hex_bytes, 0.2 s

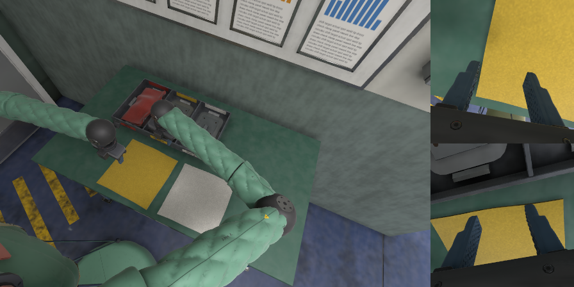R -147 840 503, -11 99 5, 90 12 -42, 52. L -334 840 405, -10 99 5, 90 12 -42, 52. Base. Camera 1735, 8 86 51, 100 -10 0

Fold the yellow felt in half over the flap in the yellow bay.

71D73A8217707FF7F58756589967DF7757FD823871800800800
